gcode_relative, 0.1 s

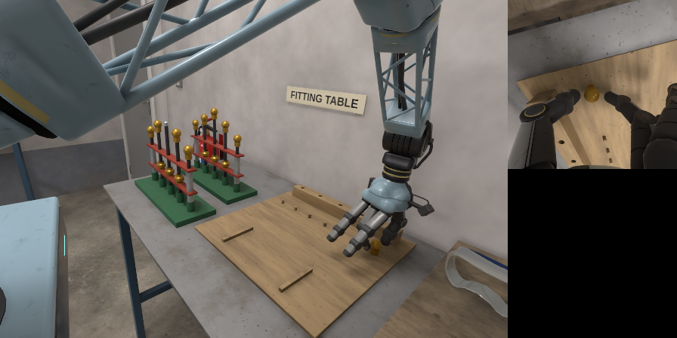R 825 62 50, -5 1 -100, -98 17 5, 42, tips 0 -34 176, 30 125 157, 0 32 178, -30 125 157. Camera 219 -256 466, 52 78 -36, 84 -54 4

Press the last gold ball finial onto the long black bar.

G91 G1 X0.0 Y0.0 Z0.0 A0.0 B0.0 C0.0 S40.3
M100 (thumb) 0.0 2.5 0.3
M100 (middle) 0.0 -1.6 -0.3
